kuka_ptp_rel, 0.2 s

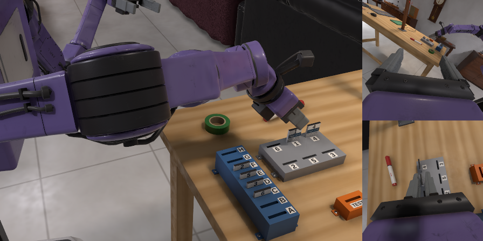R joints 113 27 56 89 -96 -48 -103, 683 -92 92, 67 15 -72, 21 -98 0, 16. L joints 13 17 -122 107 43 143 -94, 410 438 165, 61 -79 -7, -76 -61 22, 94. Torso joints 661. Camera 330 -683 547, 14 80 -58, 99 -17 1

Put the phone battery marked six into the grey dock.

R: PTP_REL {A1 3.54, A2 7.75, A3 -2.01, A4 8.45, A5 -1.45, A6 -0.56, A7 0.18}
L: PTP_REL {A1 0.01, A2 0.06, A3 -0.02, A4 -0.17, A5 0.01, A6 -0.02, A7 -0.06}
